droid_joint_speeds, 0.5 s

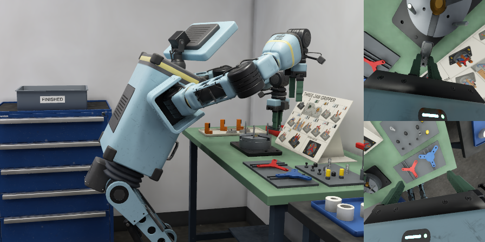R joints 152 62 -95 92 -72 114 -131, 462 -402 308, 1 0 -100, -27 -96 0, 110. L joints 128 -5 -96 56 103 -91 0, 561 -58 136, -1 1 -100, 87 49 -1, 18. Torso joints 405. Base. Camera -327 -1887 487, 23 96 -17, 97 -24 1

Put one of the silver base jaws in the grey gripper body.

[0.00, 0.00, 0.00, 0.00, 0.00, 0.00, 0.00, 0.00, -0.17, 0.00, -0.08, 0.04, -0.11, 0.16, 0.02, 0.92, -0.001, 0.000, 0.000, 0.000]
